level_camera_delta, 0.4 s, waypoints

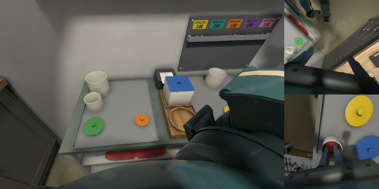R 581 473 341, 0 100 0, -50 0 86, 14. L -408 104 -31, 0 100 0, -76 0 -65, 110. Base. Head -40 45. Camera 1377, 0 71 71, 100 0 0

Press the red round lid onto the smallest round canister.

R500501500500499499513 L500499500 B500500500
